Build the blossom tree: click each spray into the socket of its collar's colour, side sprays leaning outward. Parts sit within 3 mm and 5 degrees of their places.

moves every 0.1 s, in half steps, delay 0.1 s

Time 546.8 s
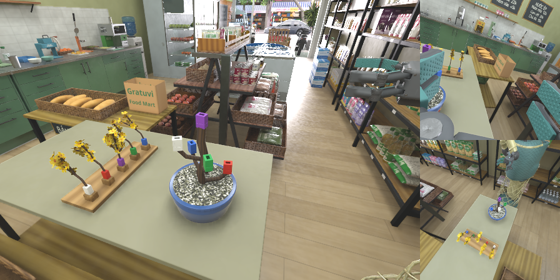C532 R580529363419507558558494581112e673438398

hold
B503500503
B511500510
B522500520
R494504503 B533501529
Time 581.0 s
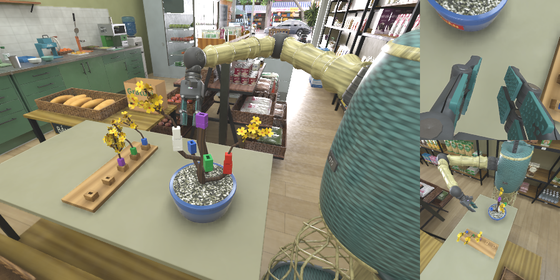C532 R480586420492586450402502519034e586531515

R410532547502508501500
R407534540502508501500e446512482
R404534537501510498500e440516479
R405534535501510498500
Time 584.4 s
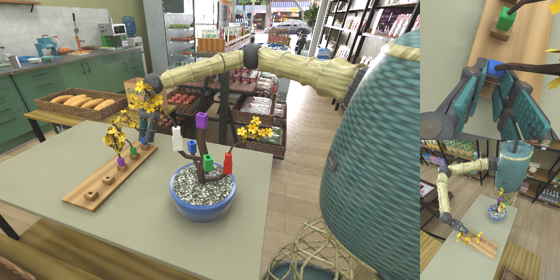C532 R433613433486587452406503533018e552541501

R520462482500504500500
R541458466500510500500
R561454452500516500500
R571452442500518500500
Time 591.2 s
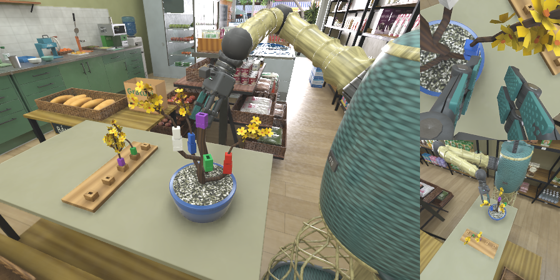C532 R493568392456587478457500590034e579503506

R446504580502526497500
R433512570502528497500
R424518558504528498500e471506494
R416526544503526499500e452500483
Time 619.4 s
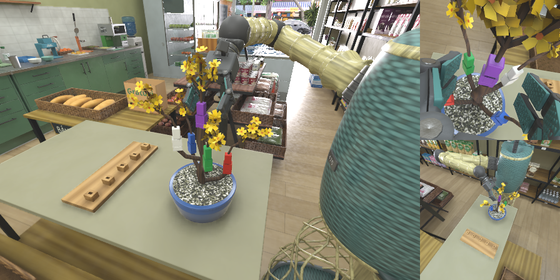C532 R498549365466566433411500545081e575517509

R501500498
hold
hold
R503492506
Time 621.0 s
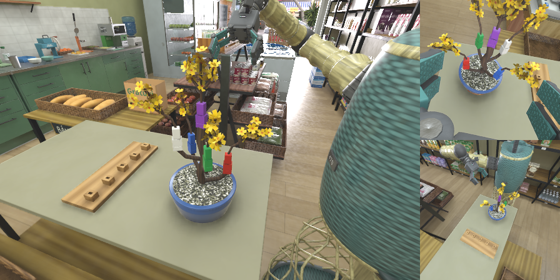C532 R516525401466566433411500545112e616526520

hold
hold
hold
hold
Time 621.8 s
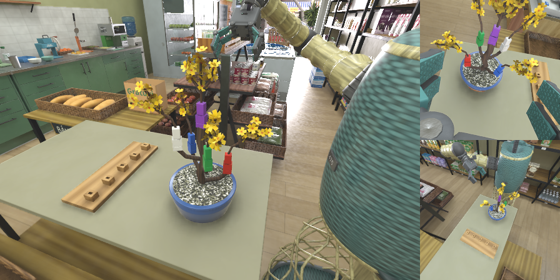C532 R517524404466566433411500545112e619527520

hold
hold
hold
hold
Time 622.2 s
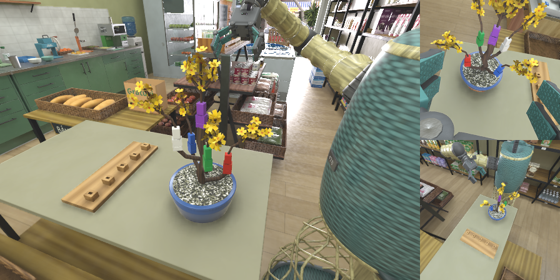C532 R517524404466566433411500545112e619527520

done
